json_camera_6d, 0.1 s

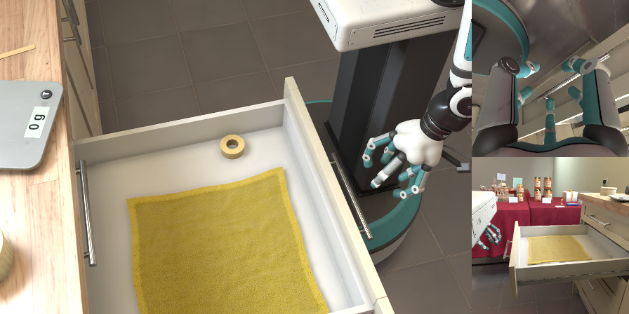R 316 36 1157, -37 59 72, -92 -12 -38, 69, tips 0 -42 147, 41 -13 147, 25 35 147, -25 35 147, -41 -13 147. Camera 1044, -2 -59 -81
{"arm": {"position": [0.316, 0.036, 1.157], "rotation": [0.142, 0.799, -0.585, -0.918, -0.116, -0.380], "gripper": 0.069, "thumb": [0.000, -0.042, 0.147], "index": [0.041, -0.013, 0.147], "middle": [0.025, 0.035, 0.147], "ring": [-0.025, 0.035, 0.147], "little": [-0.041, -0.013, 0.147]}}

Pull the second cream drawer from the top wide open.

{"done": true}
